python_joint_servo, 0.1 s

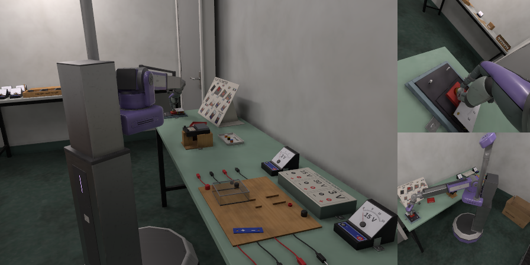R joints -32 79 278 30 -54 -55, 703 505 57, 1 0 -100, 28 96 1, 0, tips 15 37 122, 16 60 122, 7 33 74, -8 29 68, -17 30 60. Torso joints 696. Base. Camera -777 -1274 606, 67 68 -31, 71 -71 -4
arm.servo_j([-0.553, 1.387, 0.278, 0.526, -0.938, -0.954])
arm.gripper.move(0.000)
arm.move_thumb(0.015, 0.037, 0.122)
arm.move_index(0.016, 0.060, 0.122)
arm.move_middle(0.007, 0.033, 0.074)
arm.move_ring(-0.008, 0.029, 0.068)
arm.move_little(-0.017, 0.030, 0.060)
torso.move(0.696)
base.move(0.000, 0.000, 0.000)

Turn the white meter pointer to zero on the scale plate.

arm.servo_j([-0.541, 1.390, 0.290, 0.574, -1.010, -1.085])
arm.move_thumb(0.016, 0.045, 0.119)
arm.move_index(0.017, 0.054, 0.120)
arm.move_middle(0.007, 0.033, 0.075)
arm.move_ring(-0.008, 0.029, 0.067)
arm.move_little(-0.016, 0.030, 0.061)
